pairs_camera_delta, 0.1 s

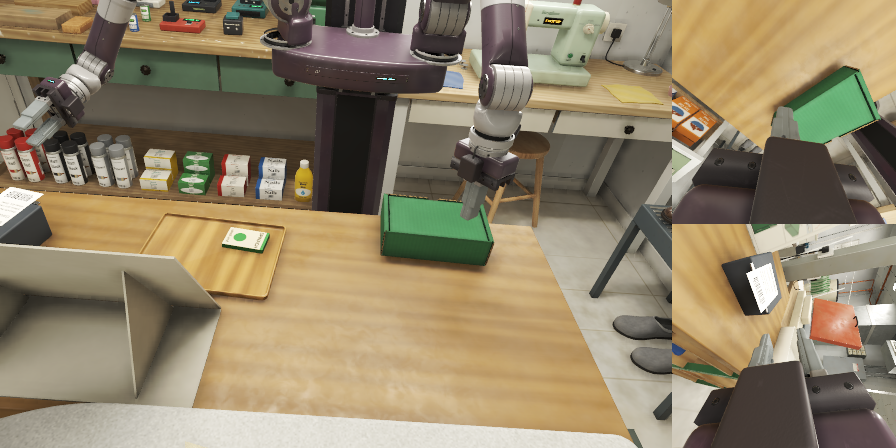R -634 -188 970, -35 78 -52, -3 -57 -82, 36. L 239 -23 836, -7 81 58, -61 -50 61, 0. Base. Camera 1473, 7 -78 -62

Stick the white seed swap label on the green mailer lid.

R: position x=+5 y=+24 z=-2 rotation rx=+0.1 ry=-0.8 rz=-0.4 | L: position x=+0 y=+0 z=+0 rotation rx=+0.0 ry=+0.0 rz=+0.0 | base forward=+0 left=+0 turn_left=+0.0
